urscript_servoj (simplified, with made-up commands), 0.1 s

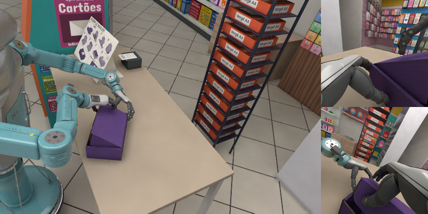R joints 101 20 -95 118 30 -73 107, 514 61 137, 20 37 -91, 96 12 26, 62, tips 16 8 125, 21 85 125, 4 85 125. L joints 60 39 -52 81 107 -45 0, 588 103 48, -24 -73 -64, -91 40 -11, 81, tips 15 1 125, 21 -97 125, 4 -94 126. Torso joints 201. Base. Camera 578 -807 897, 18 75 -64, 98 -13 13
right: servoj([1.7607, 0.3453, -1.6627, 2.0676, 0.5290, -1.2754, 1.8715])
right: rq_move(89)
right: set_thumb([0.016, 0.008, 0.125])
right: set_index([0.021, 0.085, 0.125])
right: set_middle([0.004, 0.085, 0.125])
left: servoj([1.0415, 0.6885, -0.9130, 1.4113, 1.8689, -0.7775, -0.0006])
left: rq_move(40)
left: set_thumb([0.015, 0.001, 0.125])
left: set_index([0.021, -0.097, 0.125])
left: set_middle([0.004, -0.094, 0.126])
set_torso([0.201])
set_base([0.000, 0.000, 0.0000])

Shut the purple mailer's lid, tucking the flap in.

right: servoj([1.6854, 0.3332, -1.7805, 2.1379, 0.1855, -1.3555, 1.9884])
right: rq_move(133)
right: set_thumb([0.014, 0.015, 0.124])
right: set_index([0.021, 0.086, 0.125])
left: servoj([1.0408, 0.6878, -0.9132, 1.4109, 1.8697, -0.7789, -0.0031])
left: rq_move(44)
left: set_index([0.021, -0.093, 0.126])
set_base([0.000, 0.000, -0.0001])
